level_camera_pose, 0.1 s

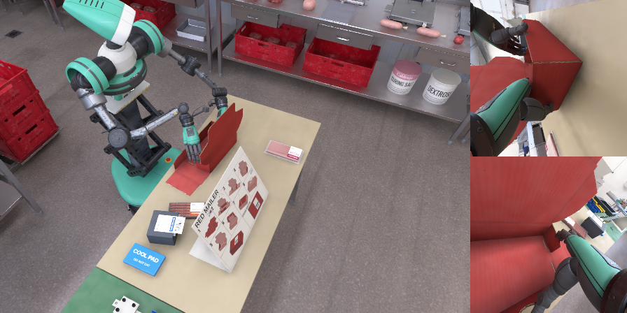R -173 1256 1102, 10 99 3, 25 0 -97, 96, tips 14 -37 105, 21 130 107, 4 131 108, -13 131 104, -31 125 83. L -12 1277 1237, 62 70 -36, 51 -1 86, 4, tips 16 -49 122, 21 -67 124, 4 -68 124, -12 -69 121, -27 -71 109. Base. Camera 2119, 1 77 64, 100 -1 0
R457814526510599503525500403096t500500500i500500500m500500500r500500500l500500500 L497819559562570464551499586004t500500500i500500500m500500500r500500500l500500500 B500500500

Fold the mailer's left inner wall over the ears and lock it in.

R457817526508599507526505403096t501500500i500494504m503496502 L496820558561570462553500585000t503471482i500508498m501506498r500502500
